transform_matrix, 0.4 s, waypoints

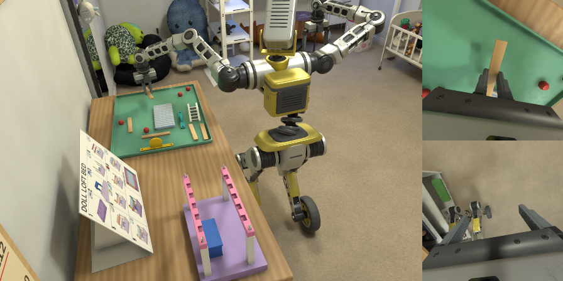R 320 -338 220, 0 0 -100, 0 -100 0, 110. L 426 573 69, 2 0 -100, 17 -98 0, 19. Base. Camera -1236 576 913, 79 -15 -60, -25 -97 -8
right matrix: 1.000 -0.001 0.000 0.320 -0.001 -1.000 -0.001 -0.338 0.000 0.001 -1.000 0.220; gripper: 0.110
left matrix: 0.985 0.173 0.017 0.426 0.173 -0.985 0.003 0.573 0.017 0.000 -1.000 0.069; gripper: 0.019
base: 0.000 0.000 0.000

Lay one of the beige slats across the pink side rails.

left matrix: 0.732 0.681 0.032 0.355 0.681 -0.732 0.003 0.558 0.025 0.020 -0.999 0.090; gripper: 0.000
